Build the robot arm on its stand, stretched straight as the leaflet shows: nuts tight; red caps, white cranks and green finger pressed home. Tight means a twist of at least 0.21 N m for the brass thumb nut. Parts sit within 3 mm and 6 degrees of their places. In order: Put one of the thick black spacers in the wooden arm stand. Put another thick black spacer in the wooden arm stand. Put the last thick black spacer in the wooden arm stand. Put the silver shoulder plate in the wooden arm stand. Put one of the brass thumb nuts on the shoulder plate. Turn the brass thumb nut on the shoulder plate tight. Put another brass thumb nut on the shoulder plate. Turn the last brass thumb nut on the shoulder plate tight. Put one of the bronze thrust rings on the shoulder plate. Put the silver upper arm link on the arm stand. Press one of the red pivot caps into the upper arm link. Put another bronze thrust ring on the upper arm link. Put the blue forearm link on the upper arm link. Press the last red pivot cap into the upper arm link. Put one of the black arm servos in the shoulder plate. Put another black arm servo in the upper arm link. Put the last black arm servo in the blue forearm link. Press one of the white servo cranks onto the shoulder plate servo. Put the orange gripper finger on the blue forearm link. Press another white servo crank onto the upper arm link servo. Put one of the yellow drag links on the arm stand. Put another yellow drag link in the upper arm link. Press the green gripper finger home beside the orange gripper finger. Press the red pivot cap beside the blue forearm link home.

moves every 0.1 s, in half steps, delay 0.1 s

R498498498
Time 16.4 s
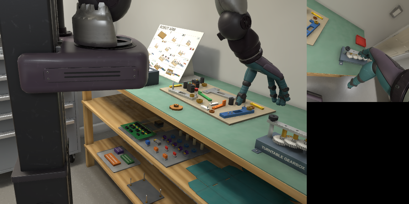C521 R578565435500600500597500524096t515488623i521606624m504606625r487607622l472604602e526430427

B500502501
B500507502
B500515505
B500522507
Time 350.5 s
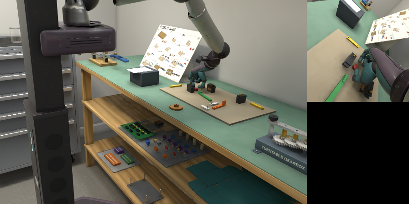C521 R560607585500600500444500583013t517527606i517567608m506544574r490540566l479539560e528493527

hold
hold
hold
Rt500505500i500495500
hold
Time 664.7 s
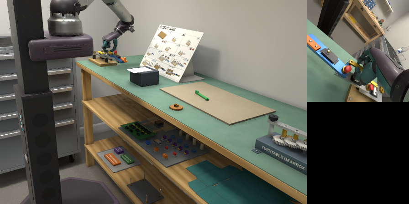C521 R437587685484599502421489440002t518534606i519557608m507545563r490543556l478542551e436494634

hold
hold
R501498494502502500500e492496499
R503498492504502498500
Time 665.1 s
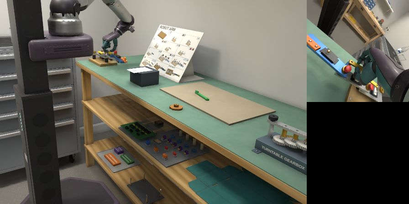C521 R437587685484599502421489440002t518534606i519557608m507545563r490543556l478542551e436494634

R503496492
hold
hold
hold
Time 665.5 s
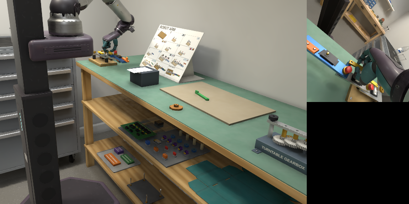C521 R438587685485599504420490441002t518534606i519558608m507545563r490543556l478542551e435492634

hold
R502498498496504500500
R502500498492504501500
hold
R502500496496502502500
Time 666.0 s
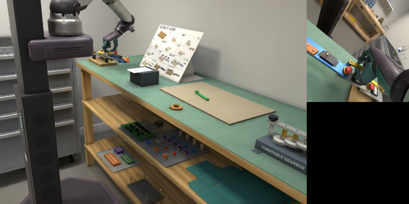C521 R438587685485599502419489442002t518534606i519558608m507545563r490543556l478542551e435493634

hold
hold
hold
hold
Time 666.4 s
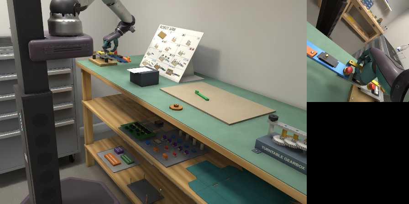C521 R438587684484599501419487443002t518534606i519558608m507545563r490543556l478542551e436494634

hold
R498502500491500493500
R496504500485500490500
R496508500485500490500
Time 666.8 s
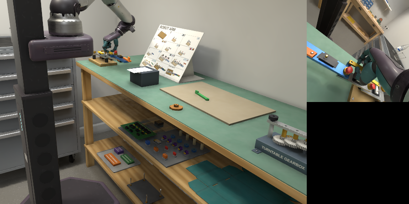C521 R438587685485599498419487443002t518534606i519558608m507545563r490543556l478542551e436495634

R498510500
R498510498
R500508498
hold
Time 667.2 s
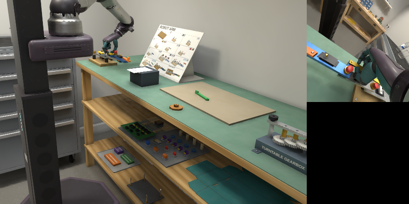C521 R438589685489599493418487444002t518534606i519558608m507545563r490543556l478542551e435499635

R500502498
hold
R498500496
hold
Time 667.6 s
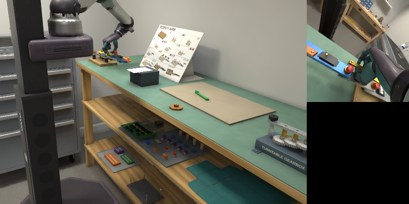C521 R438589685489599493418487444002t518534606i519558608m507545563r490543556l478542551e435500636

hold
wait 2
Rt500502499i500497499
Rt499500500i500499500
Rt500498500i500502500
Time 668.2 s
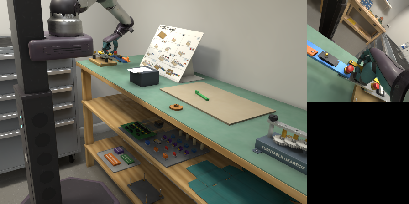C521 R438589685489599493418487444002t518534606i518558608m507545563r490543556l478542551e435500636

Rt500495500i500504500
Rt500495501i499505500
Rt500497500i499505500m500500501r500500501l500500501
Rm500499505r500498504
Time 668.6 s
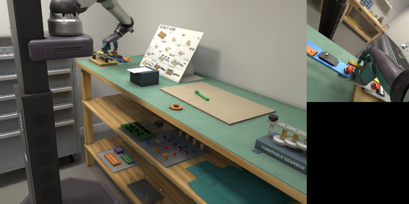C521 R438590685489599493418487444010t517529607i518562608m507545563r490543556l478542551e435500636

Rt500501500m500498507r500499503l501498505
Rt500501500m500499507r500498506l500499503
Rm500500506r500499505l501497504
R500490496m500501504r500500504l501498503
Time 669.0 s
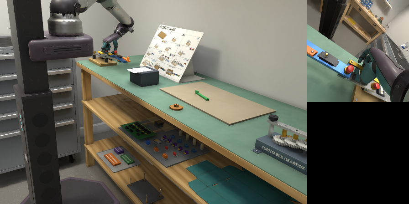C521 R438590685489599493418487444009t517529607i518565608m507543570r490541561l478540555e435500636

R500474496502500498500r500500502l501499503
R500446496504500496500m500500502r500500502
R500416496r500500502l500500501
R511394487504500496500l500500501
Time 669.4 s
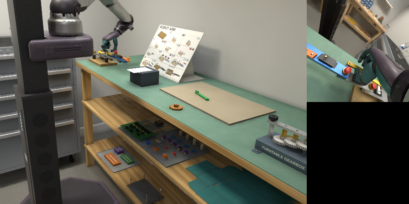C521 R438585685490599494418489444010t517529606i518565608m507543574r490540565l479539558e434497635

R531386472504502496500r500500501e494412470
R557400451503504494500
R581426432501506494500
R597450418501508494500
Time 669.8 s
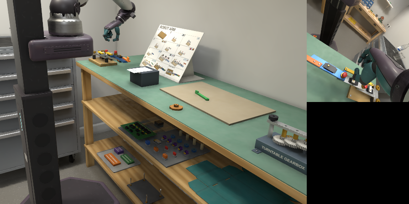C521 R444568680493600496417492445009t517529606i518565608m507543574r490540566l479539559e433482630

R605466413502508496500
R608472409502510496500e553450451
R608474409502508496500e562454446
R610474408501508494500e566458442
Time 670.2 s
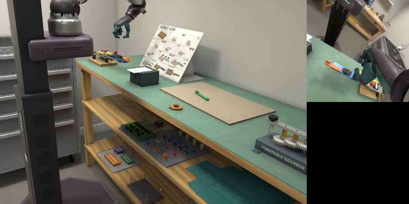C521 R461562667495600498414495449009t517529606i518565608m507543574r490540566l479539559e439472623

R608474409501508494500e567464440
R601476416503508494500e562470442
R586480427504506496500
R562484446504504496500
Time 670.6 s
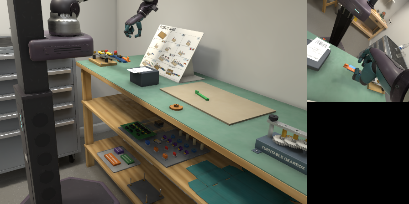C521 R478558653499600499412498453009t517529606i518565608m507543574r490540566l479539559e450465613

R534490468
R514494484500502498500
hold
hold
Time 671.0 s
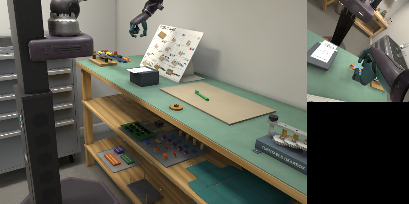C521 R484557648500600500411500454009t517529606i518565608m507543574r490540566l479539559e454463609

hold
B500499500
B500493500
B500481500
B499468500
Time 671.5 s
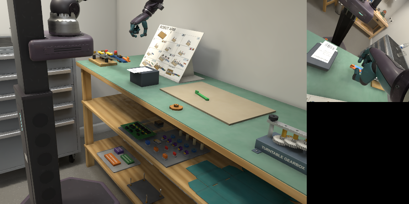C521 R485557648500600500411500454009t517529606i518565608m507543574r490540566l479539559e454463608

B499456500
B499447500
B499440501
B499437500
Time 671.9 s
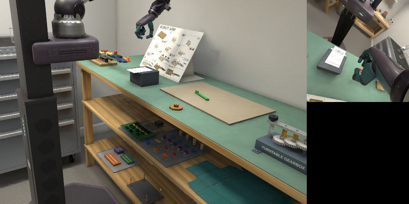C521 R495557632500600500411500454009t517529606i518565608m507543574r490540566l479539559e464463593

B499437500
R498500498 B499441500
B499446500
B499455500
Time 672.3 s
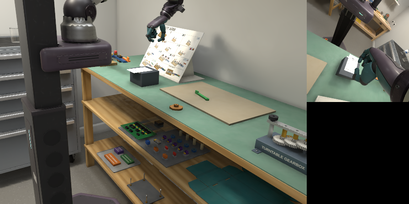C521 R510557610500600500411500454009t517529606i518565608m507543574r490540566l479539559e479463571

B499466500
B499478500
hold
hold
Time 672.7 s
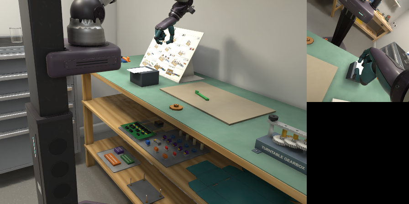C521 R519557596500600500411500454009t517529606i518565608m507543574r490540566l479539559e488463558

hold
hold
hold
hold
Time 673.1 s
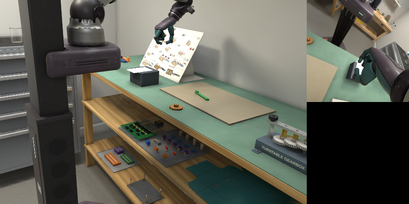C521 R518557597500600500411500454009t517529606i518565608m507543574r490540566l479539559e487463558

hold
hold
hold
R501500494
R509504489498498502500e516508496
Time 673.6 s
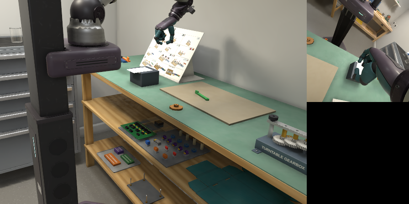C521 R518557597500600500411500454009t517529606i518565608m507543574r490540566l479539559e488463558

R520508482496498502500e533514488
R535512472495496505500e552522480
R548516462493496505500e569530470
R561516455495496505500e581534456
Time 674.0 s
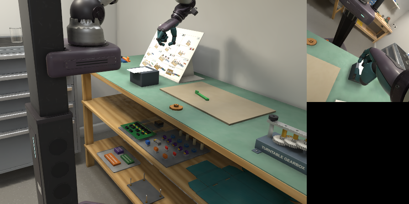C521 R522559594498600497412497453009t517529606i518565608m507543574r490540566l479539559e492464556

R574516447495498505500e592540443
R587512439e598546430
R599508432500504502500e599548416
R606502423502508500500e596550406
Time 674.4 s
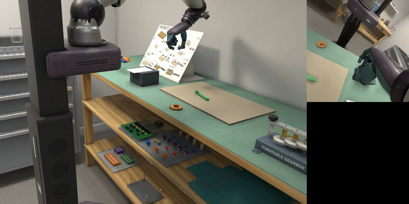C521 R534561586496600494413494452009t517529606i518565608m507543574r490540566l479539559e506470548

R609498417504510498500e587550399
R608494413505514495500e576550396
R601492414505516495500e561546400
R589490417505516493500e550542410
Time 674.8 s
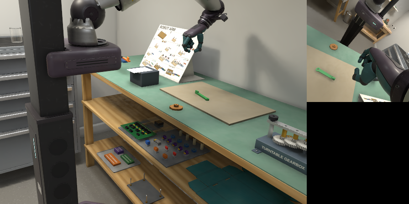C521 R551561573497600497410495457009t517529606i518565608m507543574r490540566l479539559e520478532

R572488427505514493500e537534423
R554490443503512494500e525526443
R532492464
R516496480502504498500
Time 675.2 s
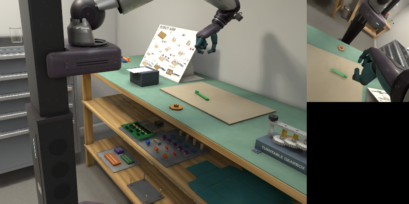C521 R563560562499600500407499464009t517529606i518565608m507543574r490540566l479539559e527483518

hold
hold
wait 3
R498500500
R496500502
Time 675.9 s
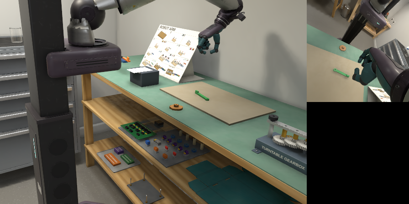C521 R565559560500600500406500465009t517529606i518565608m507543574r490540566l479539559e528484516

hold
hold
hold
hold
R498530498
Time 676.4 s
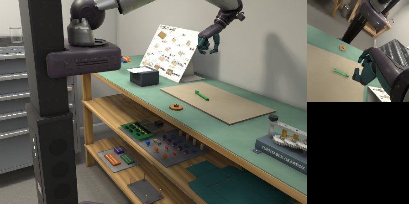C521 R565560561500600500406500465009t517529606i518565608m507543574r490540566l479539559e528484516

R498562498
R498600498
R498620498
R498632498
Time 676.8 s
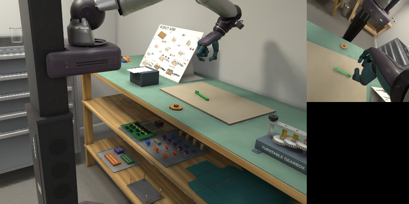C521 R565570561500600500406500465009t517529606i518565608m507543574r490540566l479539559e529488517

R498634498
R498620498
R498596498
R498560498
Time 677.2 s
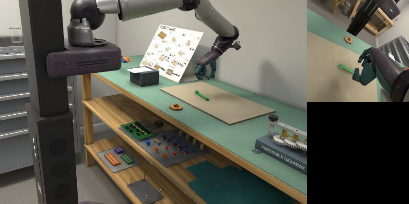C521 R565591561500600500406500465009t517529606i518565608m507543574r490540566l479539559e532500520

R498530498
hold
R498502498
hold
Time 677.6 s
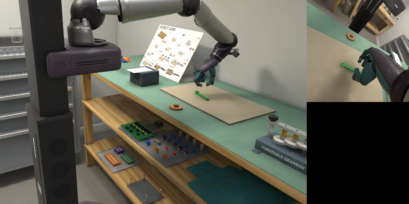C521 R564597561500600500406500465009t517529606i518565608m507543574r490540566l479539559e532505521

hold
R498520496500498500500
R497542494
R497556494500496500500
R500554496
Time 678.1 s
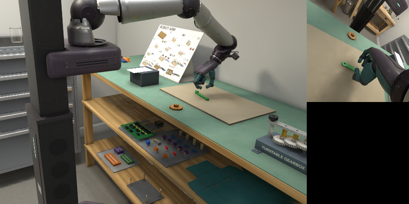C521 R564601560500600500407500464009t517529606i518565608m507543574r490540566l479539559e532507521

R500548496
R498544496
R498530498
hold
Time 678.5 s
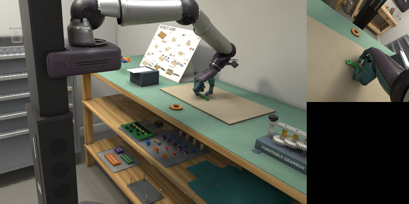C521 R564609560500600500407500463009t517529606i518565608m507543574r490540566l479539559e532513523

hold
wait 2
Rt500505500i500495500
hold
Ri501495500
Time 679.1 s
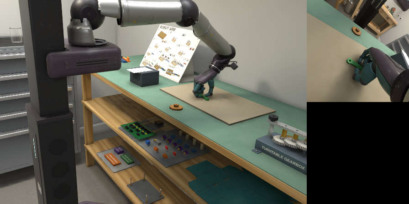C521 R564610560500600500407500463008t517530606i518564608m507543574r490540566l479539559e532514523

Ri501495500
Ri500499500
Rt500499499i500498498m500500499
Rt501502498i501496497m500500497r500500497l500501498
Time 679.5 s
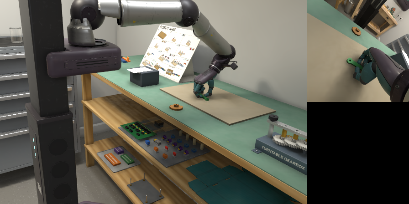C521 R564610560500600500407500463002t517534607i518559609m507543574r490540566l479539559e532514523

Rt501504497i501494497l501500497
Ri501496498m500500497r500500497l501501497
Rt500506498i501494498m500500497r500500497l501501497
Rm500500497r500500497
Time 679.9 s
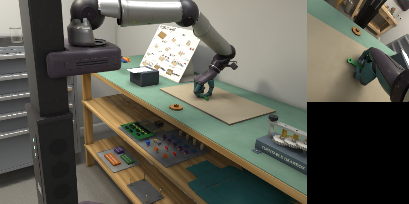C521 R564610560500600500407500463002t518534605i518558607m507543571r490540563l479539556e532514523

Rm500500497r500500497l500500498
Rm500500497r500500497l500500498
hold
Rm500500497r500501497l500501498
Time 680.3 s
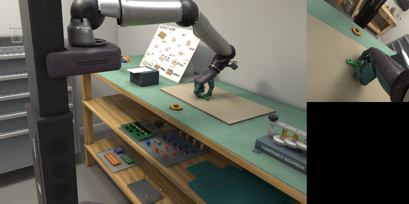C521 R564610560500600500407500463002t518534606i519558608m507543567r490540559l479540554e532514523

R498494498
R498488498
R500482498m500501498r500501499l500501499
R500476498
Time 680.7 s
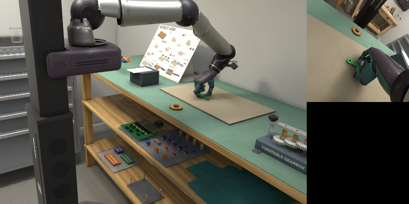C521 R564610560500600500407500463002t518534606i519558608m507543565r490541557l478541552e532514523

R500470498
R498466498m500501499r499501499
R498474498
hold
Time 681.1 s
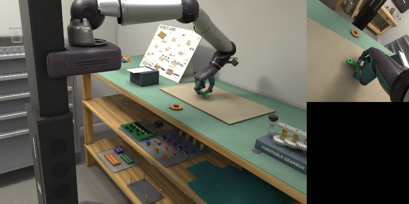C521 R564606560500600500407500463002t518534606i519558608m507545563r490542556l478542551e532511522

R498494498
hold
hold
R498482498e503498494
R498460498
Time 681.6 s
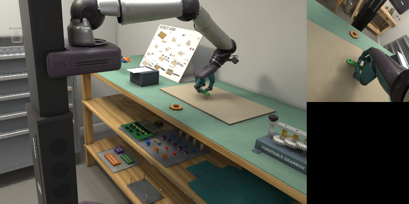C521 R564604560500600500407500463002t518534606i519558608m507545562r490543556l478542551e532509522

R500426498
R498396498
R494372503500502500500
R489362507500508502500
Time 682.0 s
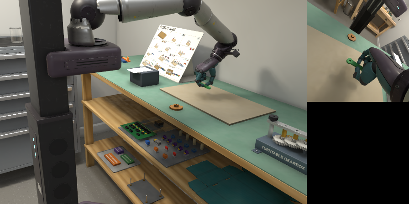C521 R565594560500600500407500463002t518534606i519558608m507545562r490543556l478542551e532503519

R476372521500520502500
R462390535500534502500
R449422546500542500500
R444448551500548500500
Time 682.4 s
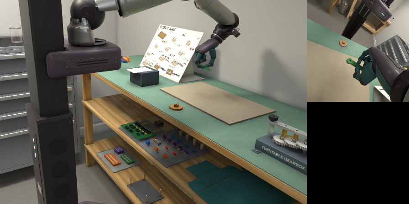C521 R562574563500600500404500472002t518534606i519558608m507545562r490543556l478542551e530490516

R440472553502550502500
R440484553502550502500
R440492555502550502500
R442496555502550502500
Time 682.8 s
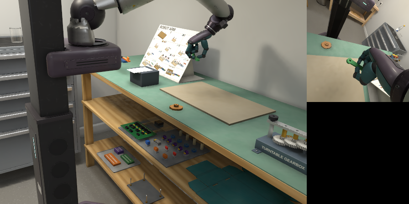C521 R552567572500600501400500499002t518534606i519558608m507545562r490543556l478542551e528483513

R442498553502552502500
R442498553502552502500
R440498553500552502500
R440498553500550500500
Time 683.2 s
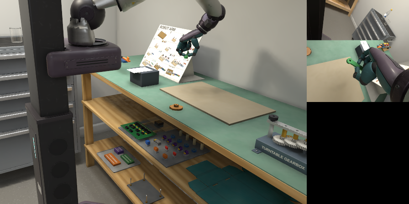C521 R543567581500600501404499527002t518534606i519558608m507545562r490543556l478542551e526478511

R440498553502550500500
R440498553502550500500
R440498553502550502500
R440498555502550502500
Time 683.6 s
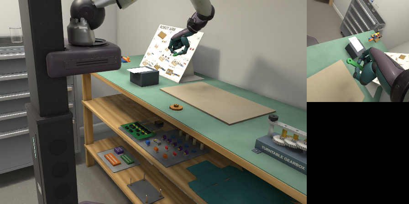C521 R534567590500600501415499553002t518534606i519558608m507545562r490543556l478542551e523472510

R442498555502550502500
R442498553502550500500
R442498553502552500500
R442498553502552500500
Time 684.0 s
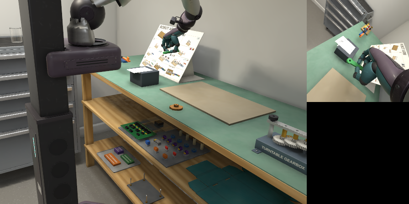C521 R524567599499600501433499575002t518534606i519558608m507545562r490543556l478542551e519467512

R440498553502550502500
R442498553502550502500
R442498553500550502500
R442498553500550502500
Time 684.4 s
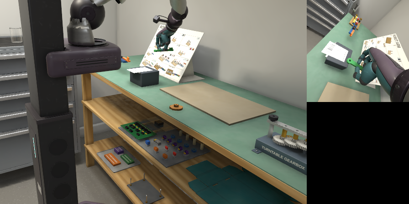C521 R515567608499600502457498590002t518534606i519558608m507545562r490543556l478542551e514461517

R440498553500550500500
R440498553502550500500
R440498553502550500500
R442498553502552500500
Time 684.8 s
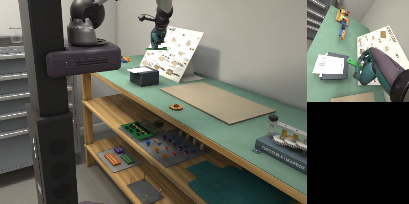C521 R506567618499600502484498599002t518534606i519558608m507545562r490543556l478542551e505455527

R442498551500550500500
R442498553500550500500
R444496551500548500500
R447496549502546500500t502505498i501493496
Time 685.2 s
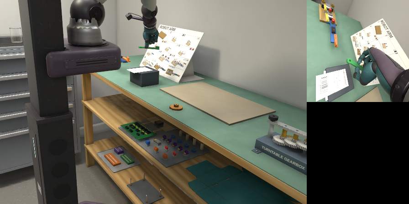C521 R496568627499600502513498599002t518534606i519558608m507545562r490543556l478542551e488449541

R451494546502544500500
R453496544502544500500
R453496544500542500500
R449496546500542500500
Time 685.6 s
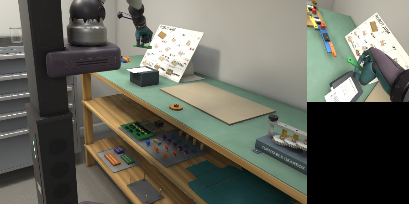C521 R488568635498600503538498592003t519534606i518557608m507545562r490543556l478542551e463448554

R447494549500544500500e286570549
R444494551502546500500e285596540
R444492553502548498500e294618530
R440492555502550500500
